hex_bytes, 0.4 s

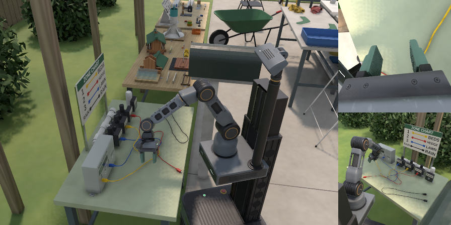R -88 1125 1215, 4 88 -48, -97 14 18, 54. Base. Camera 2061, 1 56 83, 100 -2 0

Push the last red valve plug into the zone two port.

6FF6A87D292D7984966E0800800800
